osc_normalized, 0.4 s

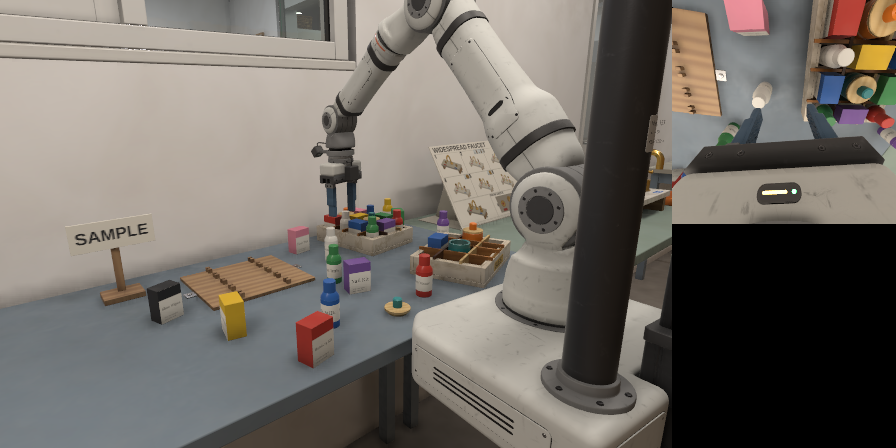R 626 27 127, 0 0 -100, 32 -95 0, 64. Base. Camera -288 583 368, 83 -49 -25, -51 -86 -3

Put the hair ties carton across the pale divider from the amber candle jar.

[0.454, 0.340, -0.005, -0.001, 0.002, -0.065, -0.16, 0.000, 0.000, 0.000]
